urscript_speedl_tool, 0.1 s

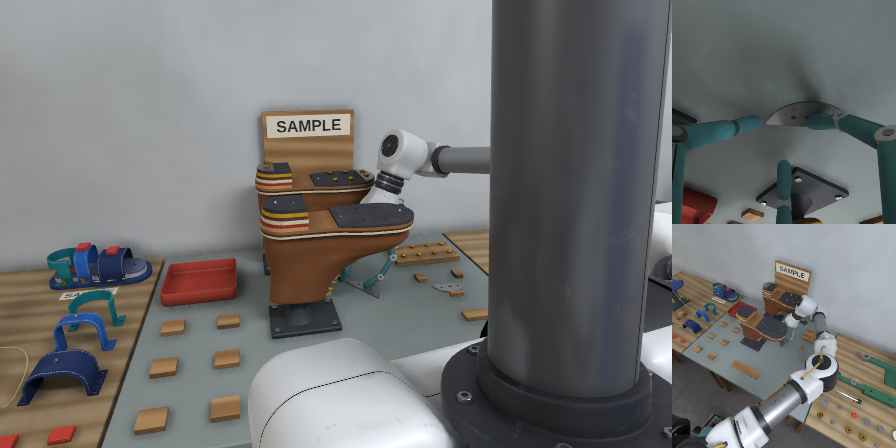R 35 462 821, -35 91 -21, 28 -11 -95, 53, tips 0 -33 200, 28 16 199, -29 17 200. Base. Camera 485, 0 38 93, 100 0 0

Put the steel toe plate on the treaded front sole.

speedl(in_tool([0.005, 0.002, 0.003, 0.00, 0.00, 0.00]), a=5)
rq_move(176)
set_thumb([0.000, 0.000, 0.000])
set_index([0.000, 0.000, 0.000])
set_middle([0.000, 0.000, 0.000])
set_base([0.000, 0.000, 0.00])
